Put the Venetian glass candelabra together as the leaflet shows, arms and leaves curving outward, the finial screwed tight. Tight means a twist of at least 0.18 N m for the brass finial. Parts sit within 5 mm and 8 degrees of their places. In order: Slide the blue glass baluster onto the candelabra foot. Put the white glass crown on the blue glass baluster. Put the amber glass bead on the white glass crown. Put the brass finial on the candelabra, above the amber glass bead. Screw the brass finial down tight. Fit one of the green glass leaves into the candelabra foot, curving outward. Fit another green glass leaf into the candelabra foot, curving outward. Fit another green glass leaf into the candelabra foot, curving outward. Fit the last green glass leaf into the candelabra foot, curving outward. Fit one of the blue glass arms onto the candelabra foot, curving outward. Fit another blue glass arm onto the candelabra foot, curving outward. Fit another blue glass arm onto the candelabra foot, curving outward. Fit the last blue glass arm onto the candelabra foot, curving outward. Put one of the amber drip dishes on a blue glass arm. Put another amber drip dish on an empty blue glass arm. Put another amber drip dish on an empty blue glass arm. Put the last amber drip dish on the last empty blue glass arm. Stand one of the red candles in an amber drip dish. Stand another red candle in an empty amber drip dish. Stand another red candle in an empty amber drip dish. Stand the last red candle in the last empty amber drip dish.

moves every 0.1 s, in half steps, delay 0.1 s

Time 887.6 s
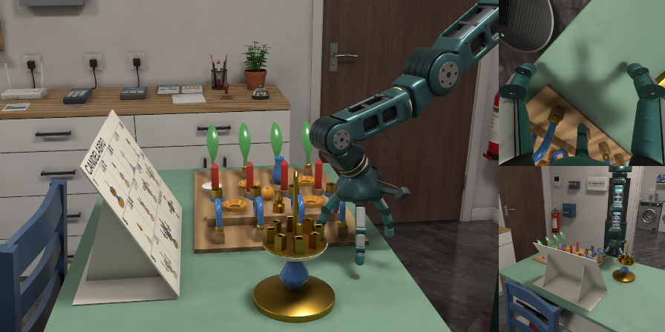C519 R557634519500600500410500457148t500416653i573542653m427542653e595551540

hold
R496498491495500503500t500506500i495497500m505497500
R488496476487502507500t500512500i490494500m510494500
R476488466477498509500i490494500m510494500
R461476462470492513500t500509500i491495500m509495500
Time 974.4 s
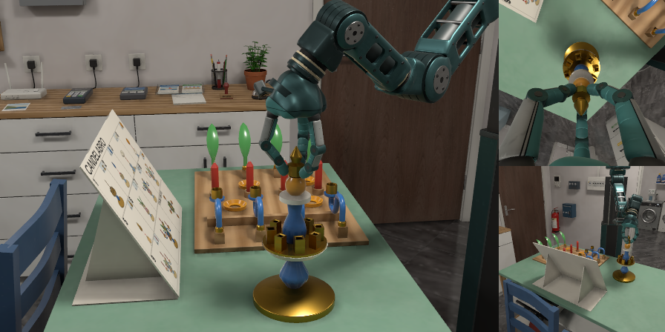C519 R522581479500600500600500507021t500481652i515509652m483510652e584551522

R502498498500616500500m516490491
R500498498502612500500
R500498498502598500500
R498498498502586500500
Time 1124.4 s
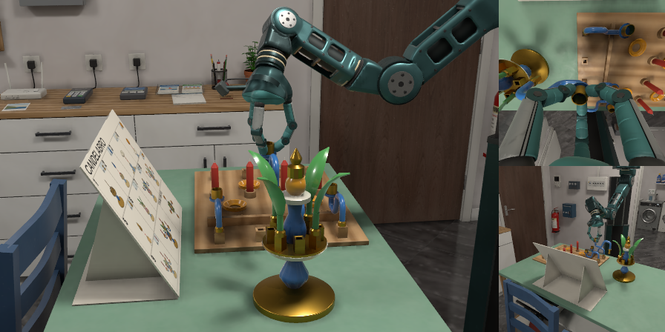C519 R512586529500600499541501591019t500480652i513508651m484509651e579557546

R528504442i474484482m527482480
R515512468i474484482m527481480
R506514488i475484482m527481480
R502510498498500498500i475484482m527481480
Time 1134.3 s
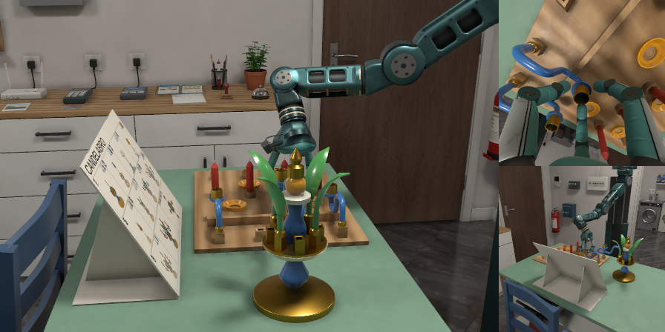C519 R527623562500600500473500596042t500471652i526515652m474515652e586551570

Rt500505500i496498500m504498500
Rt500505500i496498500m504498500
Rt500505500i496498500m504498500
Rt500505500i496498500m504498500
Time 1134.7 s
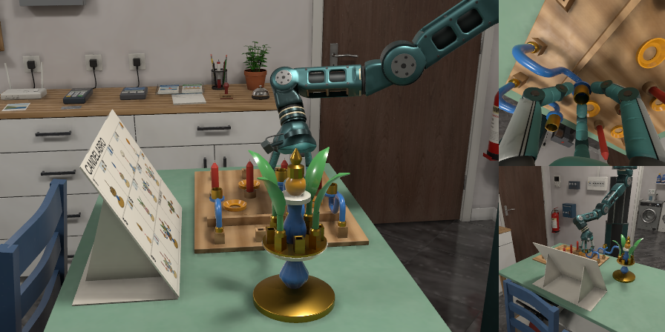C519 R527623562500600500473500596030t500478652i521512652m479512652e586551570

Rt500505500i496498500m504498500
Rt500499500i496498500m504498500
Rt500499500i496498500m499500500
Rt500506497i495497497m506496497
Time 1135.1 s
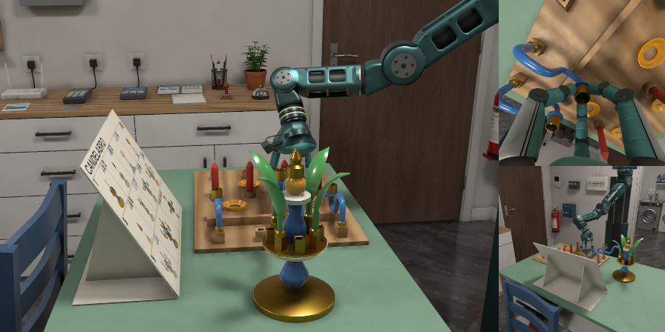C519 R527623562500600500473500596024t500481653i517510653m482510653e586551570

Rt500517493i483490490m518490490
Rt500521490i479488486m523486486
Rt500519491i479488487
R500496500t500518491
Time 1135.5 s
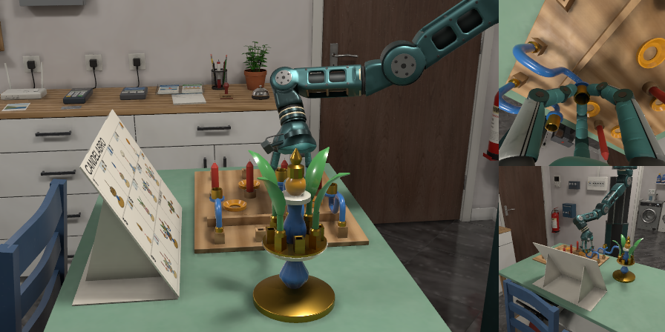C519 R527623562500600500473500596020t500482652i515509652m483510652e586551570

R500482500t500520490i477487485m525486484
R500466500t500522488i474485482m528484481
R498456502t500525486i471484480m530483479
R498454500500500502500
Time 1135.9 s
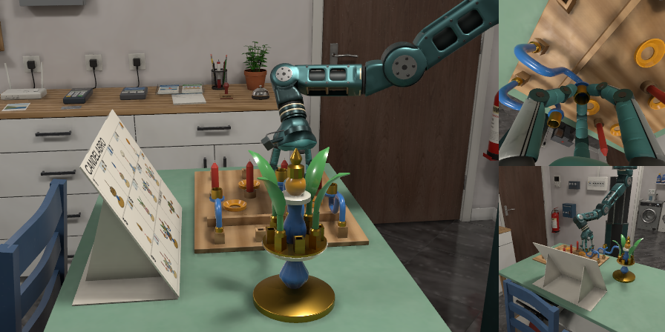C519 R527619562500600500473500596019t500482652i515509651m484509652e587552569

R489448498501498506500
R480440494501494514500t500522488i474486483m527485482
R464434487503490524500t500518491i480489488m522488487
R455434481503488530500t500520489i477487485m525487484
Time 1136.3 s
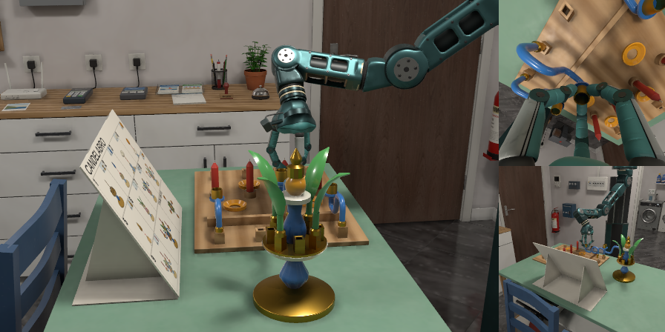C519 R525609562495600501471497596019t500483652i515509651m484509652e588553569

R452438478504484534500t500523488i474486483m527485482
R454442478504482534500t500525486i472484480m530484479
R460446476505480532500t500525485m530484479
R462446476505478532500i472485480m530484479
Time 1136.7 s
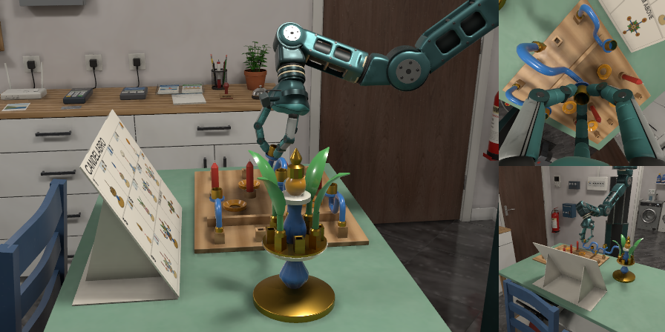C519 R515596558472596502463487592019t500483652i515509651m484509652e588554566

R467448473507476531500i472485480m530484479
R469448470507476531500
R472450467507476529500
R474450467507474529500
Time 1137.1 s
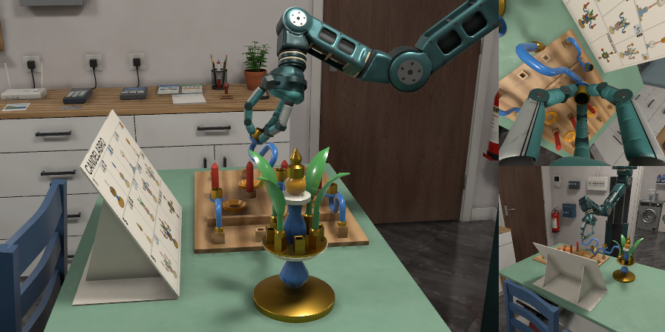C519 R507585552452587500453474584019t500483652i515509651m484509652e588554563

R476450466509474529500i472485480m530484479
R478452468508474527500m530484479
R481452463508474527500m530484479
R485452462510474526500i472485481m530484479
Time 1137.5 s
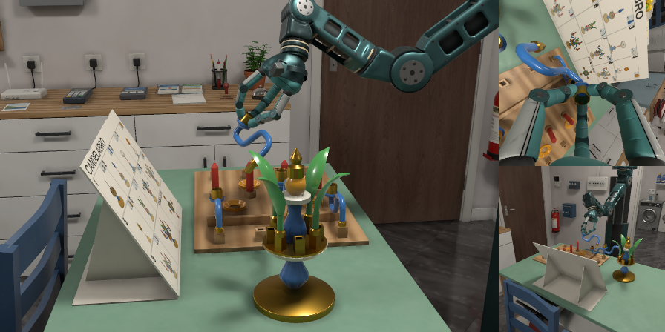C519 R501575545435576494445459573019t500483652i515509651m484509652e587553561

R487452462510474526500i472485481m530484479
R489454461510472526500i472485481m530484479
R491456461510472526500i472485481m530484479
R495456460510472526500i472485481m531485479
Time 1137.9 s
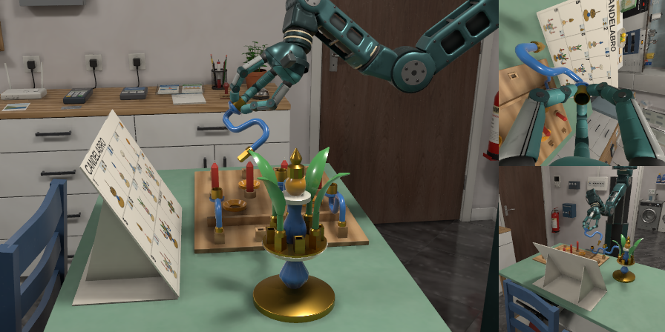C519 R498565537424564486442443558019t500483652i515509651m484509652e587553558

R497456458512472526500i472485481m531485479
R499458459512474524500i472485481m531485479
R503458456512474524500i472485481m531485479
R504460456513472524500i472486481m531485479
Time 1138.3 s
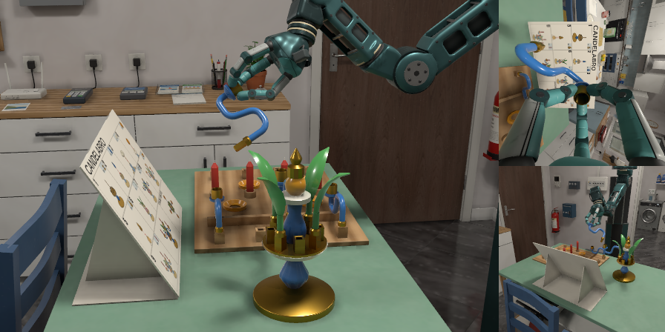C519 R497556528418551475443429541019t500483652i515509651m484509652e587553554

R506462456513472524500i472486481m531485479
R509464457513472524500i472486481m531485479
R511466459513472524500i472486481m531485479
R515466456513472524500i472486481m531485479
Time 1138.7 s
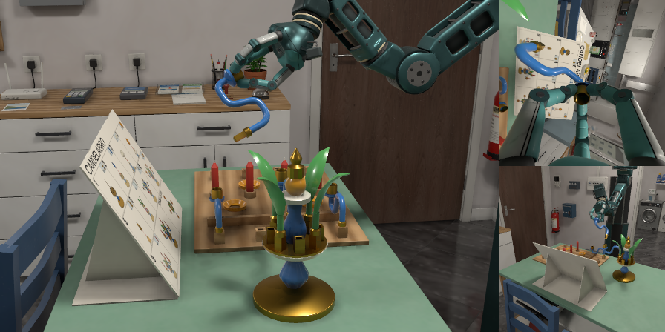C519 R498547519416540463450416523019t500483652i515509651m484509652e587552551

R517468455513472524500i472486481m531485479
R517470457515472523500i472486481m531485479
R519472459515472523500i472486481m531485479
R521472458515472521500i472486481m531485479
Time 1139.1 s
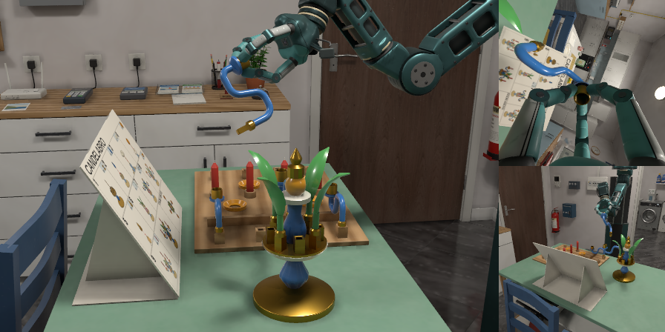C519 R501541510419531450462408505019t500483652i515509651m484509652e588552548

R523476458515472521500i472486481m531485479
R523478458517472521500i472486481m531486479
R526480459517474521500i472486481m531486479
R528480461517474521500i472486481m531486479
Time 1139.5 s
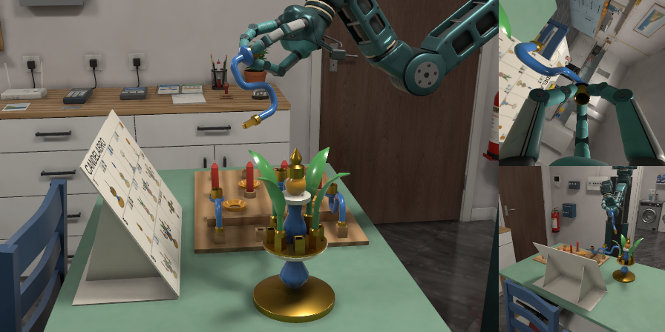C519 R505536501426525437477403487019t500483652i515509651m484509652e588552545

R529484463517472521500i472486481m531486479
R529486463517472523500i472486481m531486479
R531488464519472520500t500525485i472486481m531486479
R531492466519474520500i472487481m531486479
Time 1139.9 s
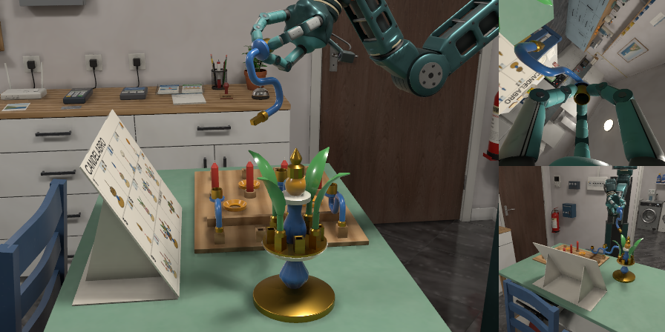C519 R511532492436523427496404473019t500483652i515509651m484509652e589552541

R533492466519472520500i472487481m531486478
R534496468519472520500i471487481m531486478
R534496470519472520500i471487481m531486479
R533498472521474520500i471487481m531486479
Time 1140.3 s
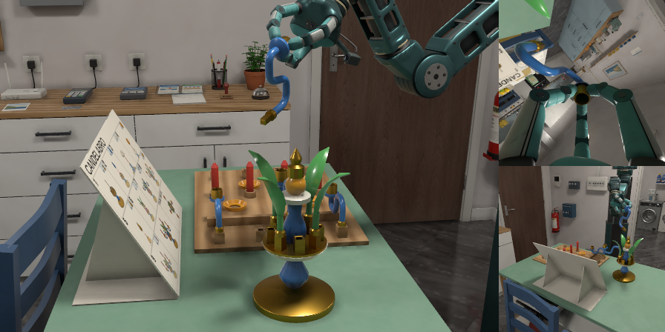C519 R518531485448526419516410461019t500483652i515509651m484509652e590552538

R533500472520474518500i471487481m531486479
R535504474520474518500i471487481m531486479
R536506476520472518500i471487481m531487479
R534508478522474518500i471487481m532487479
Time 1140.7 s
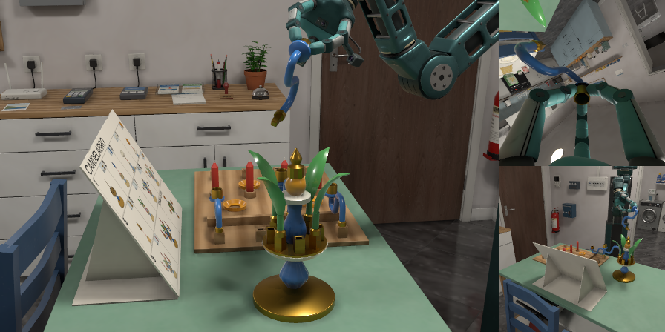C519 R526531479460532414536419453019t500483652i515509651m484509652e591552535

R533508480522474518500i471487481m532487479
R533510482522474518500i471487481m532487479
R533512484522472518500i471487481m532487479
R534514486522472518500i471487481m532487479
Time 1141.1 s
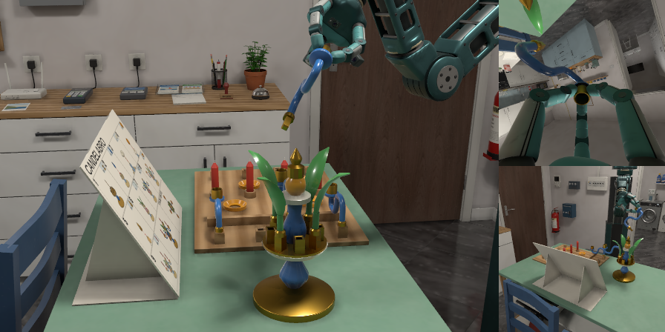C519 R533533475472542413555433450019t500483652i515509651m484509652e592552532

R534516488522474518500i471487481m532487479
R532516489524474517500i471487481m532487479
R531518491524474515500i471487481m532487479
R529518493524474515500i471487481m532487479
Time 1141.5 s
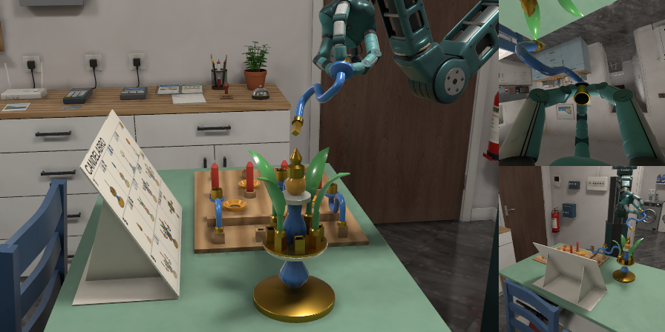C519 R540537472483553417572449452019t500483652i515509651m484509652e595553529

R530522497524474515500i471487481m532487479
R528522498526474515500i471487481m532487479
R527522500526474515500i471487481m532487479
R527522500525474513500i471487481m532487479
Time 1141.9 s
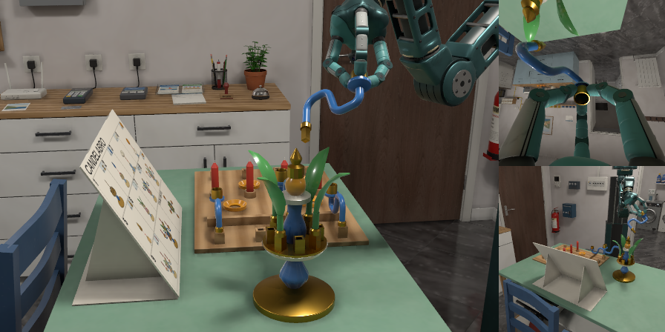C519 R546542472491566425584465459019t500483652i515509651m484509652e597553526

R527526502525474513500i471487481m532487479
R526528505527474512500i471487481m532487479
R524528507527474512500i471487481m532487479
R523528509527474510500i471487481m532487479
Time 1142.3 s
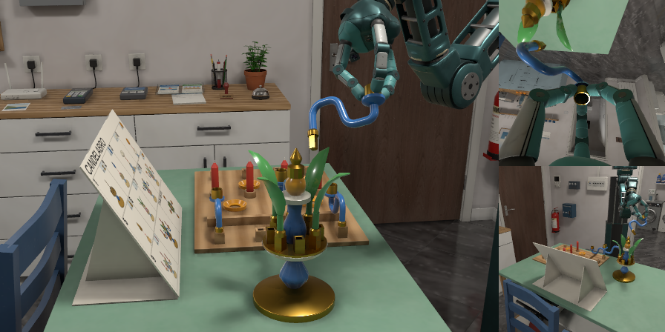C519 R552548472498578438594480471019t500483652i515509651m484509652e599554523

R523530511527474510500i471487481m532487479
R523530513528474508500i471487481m532487479
R523532513528474508500i471487481m532487479
R522534516528476508500i471487481m532487479
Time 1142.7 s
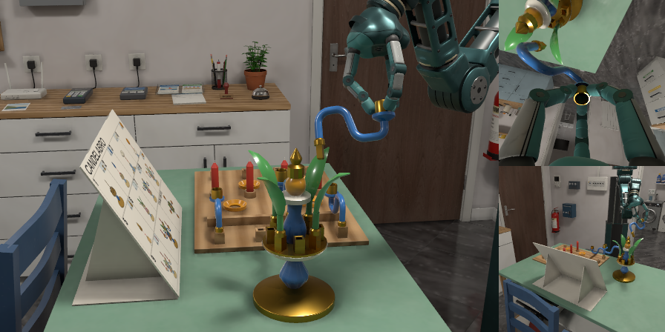C519 R557554475502589454599491486019t500483652i515509651m484509652e602556521

R520538518530476506500i471487481m532487479
R520538518530474504500i471487481m532487479
R516542517528474506500i471487481m532487479
R509546514526474508500i471487481m532487479
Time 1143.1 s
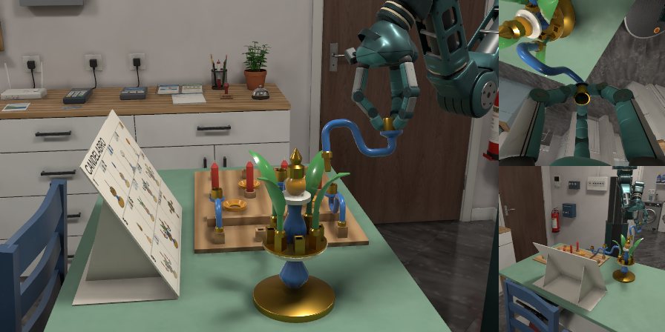C519 R561562479505597475600496503019t500483652i515509651m484509652e606558520

R498554511525474513500i471487481m532487479
R493556506523476513500i471487481m532488479
R494540501514484509500i471487480m532488478
R498514500505494505500i470487480m532488478
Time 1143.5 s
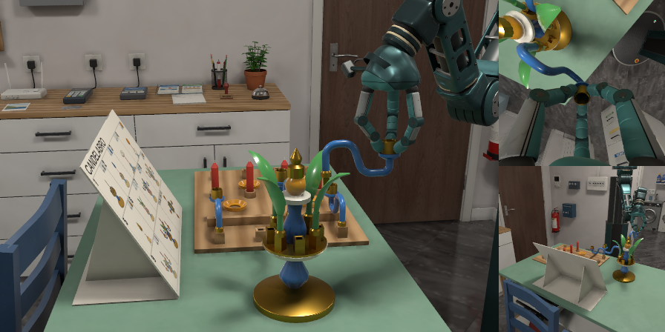C519 R561573482501600493598501521019t500483652i515509651m484509652e612562521

R498500500i470487481m532488479
Ri470487481m532488479
R500504500i470487481m532488479
R498532500503496503500i470487480m532488478
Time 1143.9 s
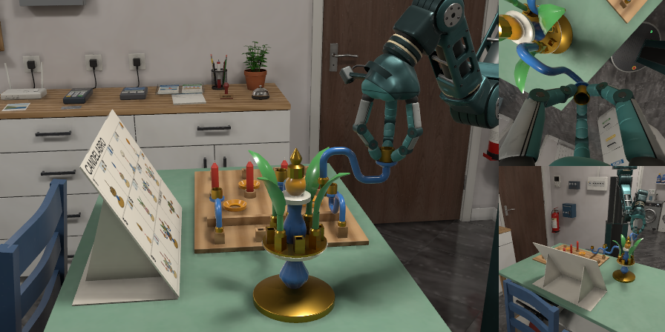C519 R561575482499600496597502524019t500483652i515509651m484509651e613563521

R494562501508492506500i470487480m532488478
R496562501507492505500i470487480m532488478
R498540500i470487481m532488479
R500516500500500502500i470487480m532488479
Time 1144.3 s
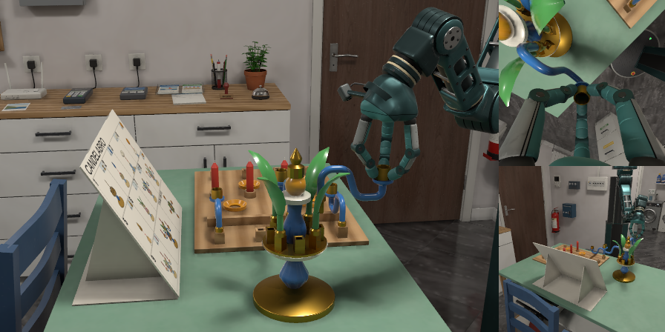C519 R560585482497600500596503528019t500483652i515509651m484509651e616567524

R500506502i470487480m532488479
Ri470487480m532488479
Ri470487480m532488479
Ri470487480m532488479
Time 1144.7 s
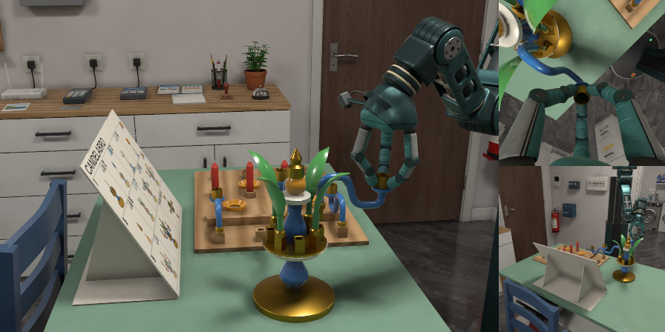C519 R560587482496600500596504528019t500483652i515509651m484509651e617568525

Ri470487480m532488479
R500498500i470487480m532488479
Ri470487480m532488479
Ri470487480m532488479
R498500500500496500500i470487480m532488479
R498500502500494500500i470487480m532489479
R498504502i470487480m532489479
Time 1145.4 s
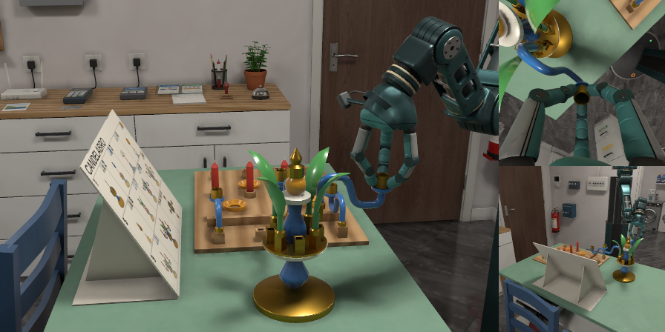C519 R559587482496600500596504529019t500483652i515509651m484509651e617568525

R500508502500498502500i470487480m532489479
R500512500i470487480m533489479
R500514500i470487480m533489479
R500514500i470487480m532489479
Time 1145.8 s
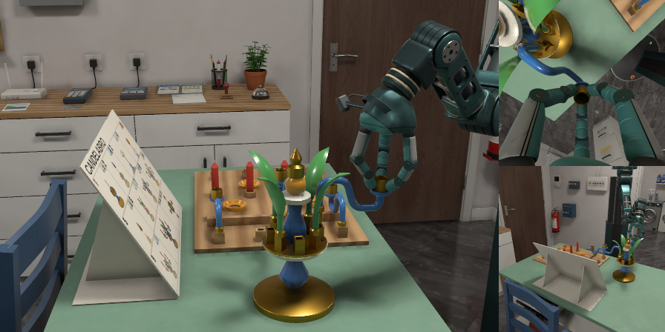C519 R559589482496600500595504531019t500483652i515509651m484509651e618568526

R500514500i470487480m532489479
R500516500i469487480m532489479
R500520500i469487480m533489479
R500520500i469487480m533489479
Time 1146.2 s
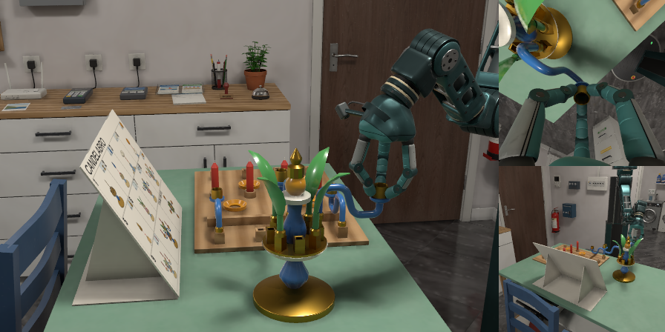C519 R559592482496600500595504530019t500483652i515509651m484509651e619569527

R500518500i469487480m532489479
R500512500i469487480m532489480
R502506502498498502500i469487480m532489480
R502502502499500504500t501524486i469487480m532489480
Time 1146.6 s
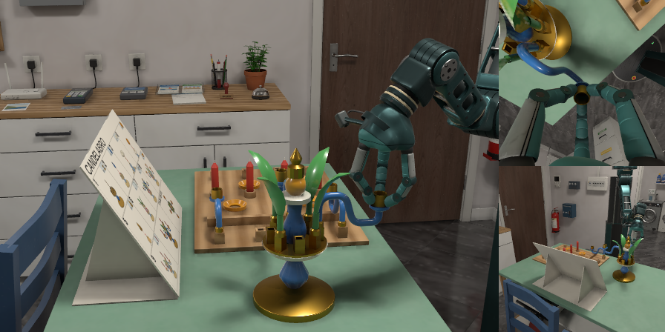C519 R559596482496600500595504531019t500483652i515509651m484509651e620570528

R502502502i469487480m533489479
R502502500500500502500i469487480m533489479
R500500500i469487480m533489479
Ri469487479m533489479
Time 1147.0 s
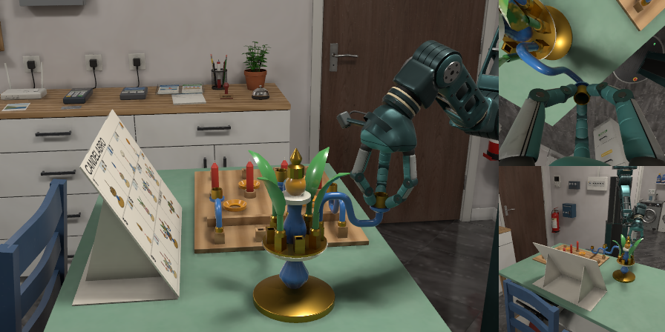C519 R560596482494600500595506531019t500483652i515509651m484509651e621571529

Ri469487480m533489479
R500500500t500519490i476490486m526491486
Rt500507497i491496496m509497496
R500500500500498500500t500499500i501500500m499500500
Rt500499500
R498500500500500500500t500498500i501501500m499500500
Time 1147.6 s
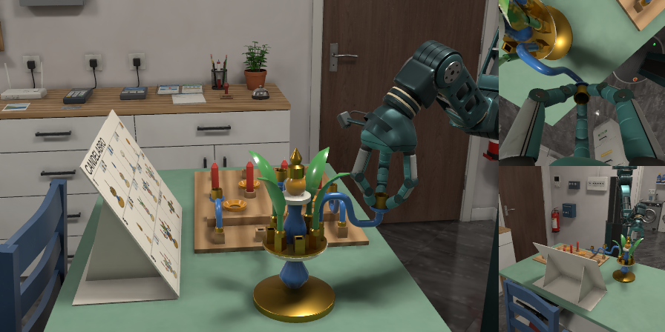C519 R560596482494600500595506531021t500482652i516509652m483510652e621571529

Rt500498500i501501500m499501500
Rt500494500i505503500m496502500
R500500500t500491500i509505500m491505500
R500496500t500492500
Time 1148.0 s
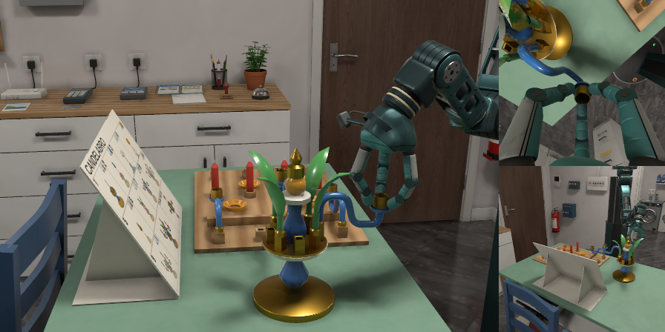C519 R559596482494600500595506531029t500477653i519511652m479512652e621571529

R500474500i505503500m496502500
R498448502500502500500
R488426509500508500500
R473416518500514498500
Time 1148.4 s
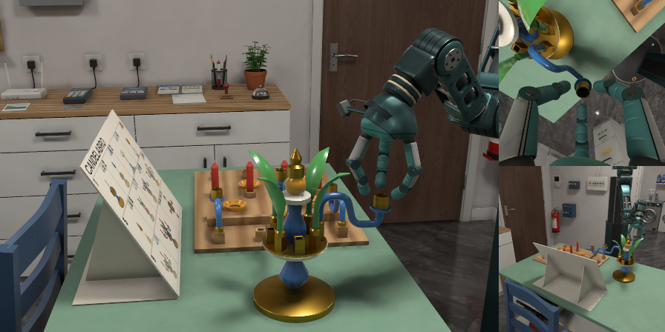C519 R559589483494600500595506530043t500471653i526515652m474515652e620570527

R452418533497524497500
R436428545497532495500
R426446555499538494500
R425458558499540494500
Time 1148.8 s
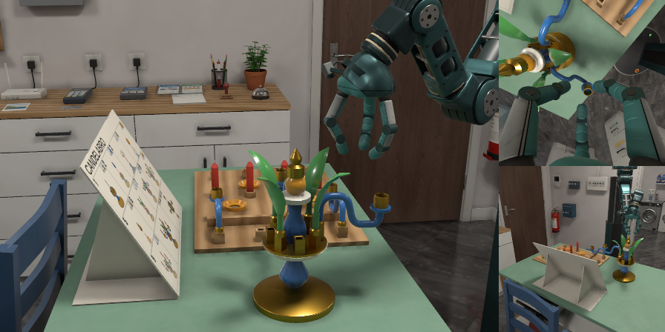C519 R549573490496600499599504512043t500471653i526515652m474515652e609562524

R426470562499540496500
R427476566498540498500
R429484569498540498500
R430488573498540498500
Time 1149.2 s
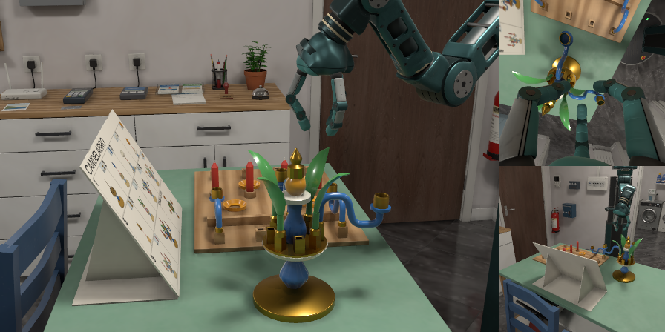C519 R534568503499600498599501483043t500471653i526515652m474515652e597553526

R433492576500540498500
R434496580500540500500
R437502584500540500500
R440506589500538502500
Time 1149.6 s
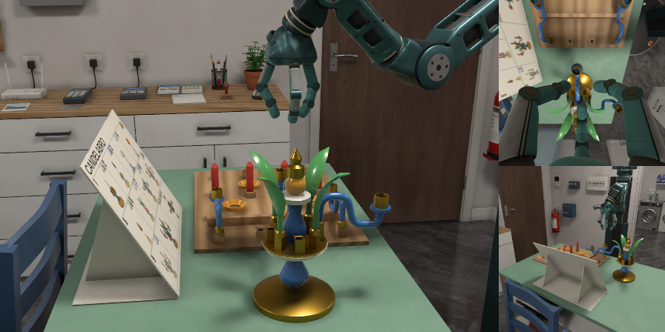C519 R520566519500600497590499456043t500471653i526515652m474515652e588546532

R443510595500538502500
R446514598500540502500
R451520601500540502500
R457526602502538502500
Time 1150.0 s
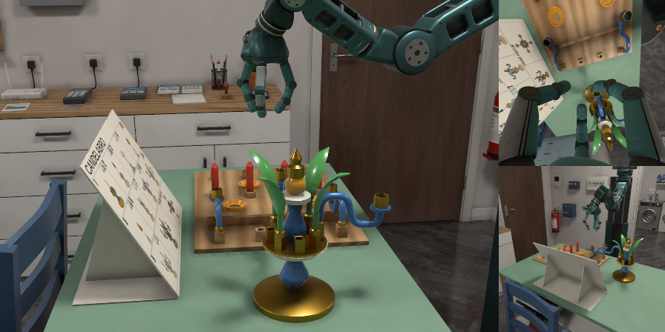C519 R508569539499600498574499433043t500471653i526515652m474515652e581541541

R464530602503536503500
R471534599503534503500
R480534584503528503500
R487528562502522502500
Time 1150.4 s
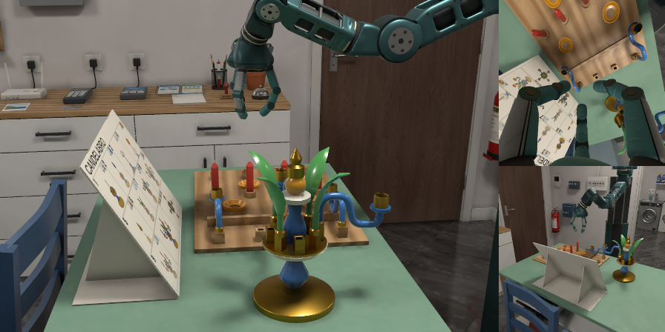C519 R501575560497600499555501416043t500471653i526515652m474515652e576536551

R493516532
R496504511
hold
hold
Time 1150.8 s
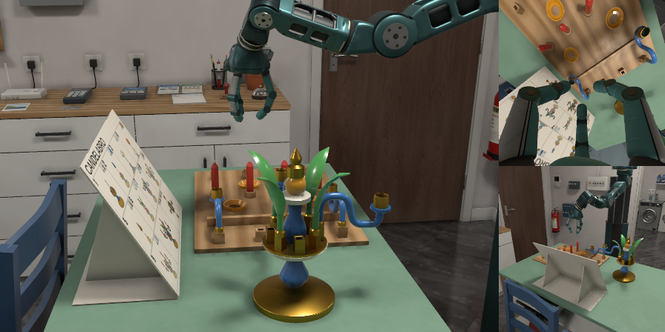C519 R500578566497600500549502413043t500471653i526515652m474515652e575534555

hold
hold
B504500500
B517500499
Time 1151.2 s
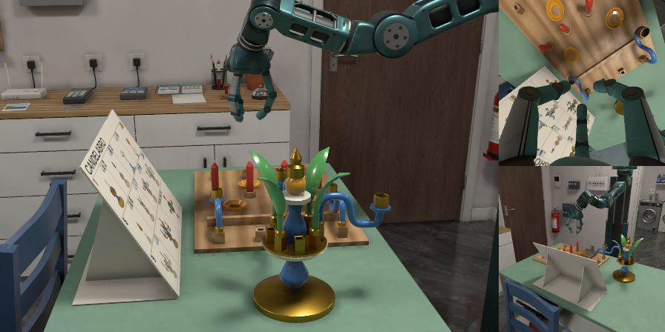C519 R500578566496600500549502413043t500471653i526515652m474515652e575534555

B533500496
B546499489
R488510490 B549499486
B544498488
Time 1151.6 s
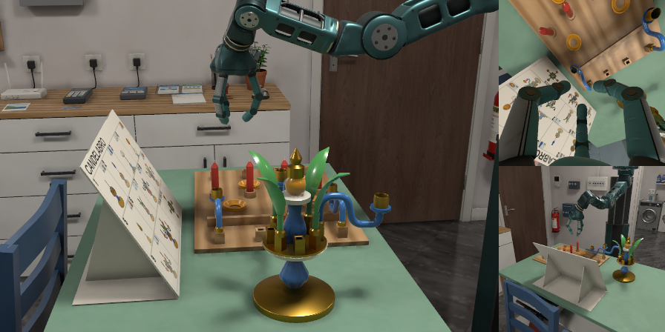C519 R490578556496600500550502413043t500471653i526515652m474515652e566534547

B530498490
hold
hold
hold
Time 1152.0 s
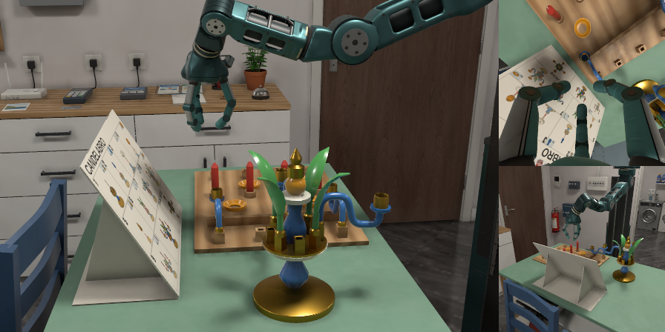C519 R478580553497600501548502412043t500471653i526515652m474515652e555534541

hold
hold
hold
hold
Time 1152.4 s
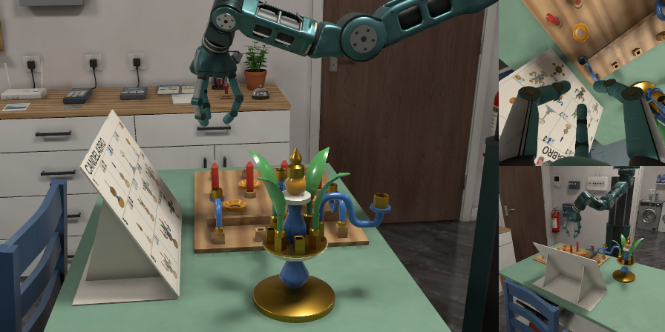C519 R481578554496600500548502412043t500471653i526515652m474515652e556534542

hold
hold
hold
B500500500
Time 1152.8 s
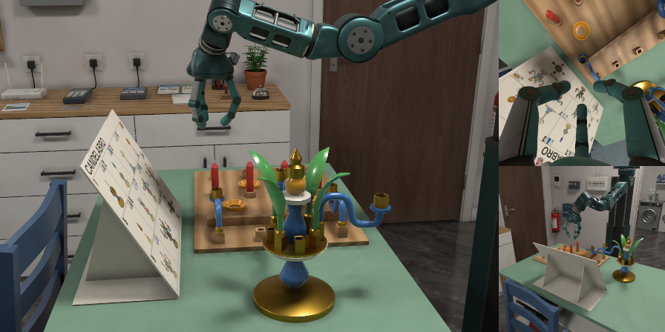C519 R481578554496600500548502412043t500471653i526515652m474515652e556534541

R495508497
R495520497e500516500
R500534500e500534500
R504544501e500546500
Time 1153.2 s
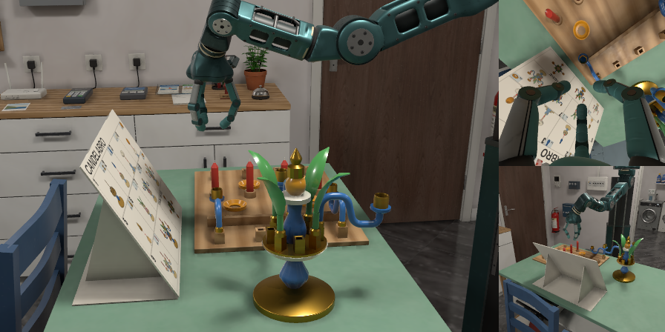C519 R480581553497600501548502412043t500471653i526515652m474515652e556535541

R502550502e502546500
R500550500e500544500
R498546498e500544500
R498544498e500546500
